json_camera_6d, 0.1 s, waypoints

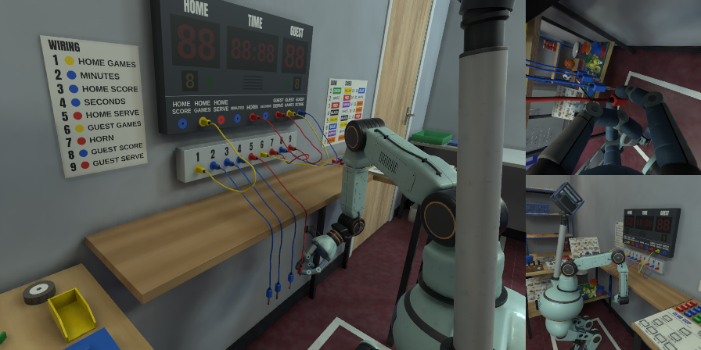R 132 324 1029, -77 58 -26, 41 77 49, 21, tips 0 28 100, 13 4 146, -13 5 146. Base. Camera 1262, 5 -95 -32
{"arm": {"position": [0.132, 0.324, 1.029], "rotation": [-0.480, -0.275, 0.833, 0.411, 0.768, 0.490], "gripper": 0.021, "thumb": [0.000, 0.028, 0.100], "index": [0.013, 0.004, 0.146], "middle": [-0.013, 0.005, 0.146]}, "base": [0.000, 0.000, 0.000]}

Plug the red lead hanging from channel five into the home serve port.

{"arm": {"position": [0.159, 0.320, 1.010], "rotation": [-0.466, -0.277, 0.840, 0.416, 0.770, 0.485], "gripper": 0.007, "thumb": [0.000, 0.028, 0.100], "index": [0.004, 0.004, 0.142], "middle": [-0.003, 0.004, 0.142]}, "base": [0.000, 0.000, 0.000]}
